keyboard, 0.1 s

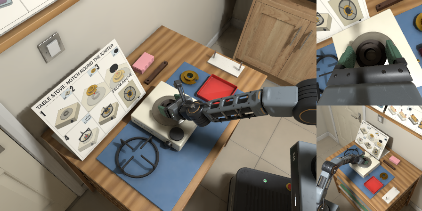R 45 849 559, -52 60 61, 76 0 65, 78. Camera 1825, 0 84 55, 100 0 0

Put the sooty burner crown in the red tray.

> x40
